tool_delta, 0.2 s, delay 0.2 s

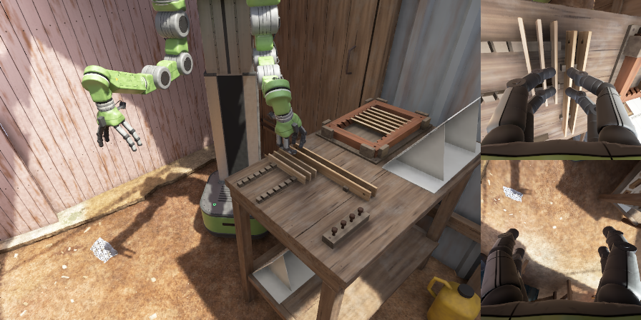R -502 582 948, 0 100 0, 96 0 -29, 126, tips 18 -74 147, 18 74 147, -18 74 147, -18 -74 147. L 156 624 922, 26 94 20, 76 -33 56, 16, tips 19 16 147, 18 -16 146, -18 -16 147, -18 16 146. Base. Camera 722, -4 59 81, 100 7 0

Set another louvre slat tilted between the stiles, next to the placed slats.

R500500500500500500500 L505443515508500500501t500499500i500500500m500500500r500500500 B500500500
